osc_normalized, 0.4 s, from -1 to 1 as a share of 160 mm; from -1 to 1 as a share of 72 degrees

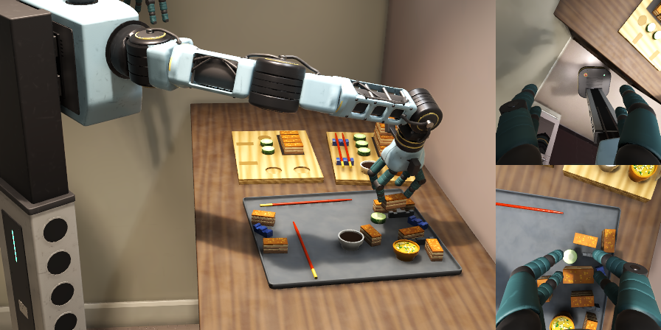R 466 -551 85, 13 31 -94, 93 -38 0, 39, tips 19 -28 131, 19 28 131, -19 30 132, -19 -31 132. L 349 217 336, 0 0 -100, 0 -100 0, 112, tips 19 66 131, 19 -66 131, -19 -66 131, -19 66 131. Base. Camera -676 -1403 789, 59 69 -43, 76 -65 2

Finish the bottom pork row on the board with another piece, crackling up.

[0.176, 0.591, 0.289, -0.002, 0.000, -0.042, 0.29, 0.000, 0.000, 0.000, 0.000, 0.000, 0.000, 0.000, -0.014, -0.003, 0.000, 0.009, -0.004, 0.000, 0.002, 0.000, 0.000, 0.000, 0.000, -1.00, 0.000, 0.000, 0.000, 0.000, 0.000, 0.000, 0.000, 0.000, 0.000, 0.000, 0.000, 0.000, 0.000, 0.000, 0.000]
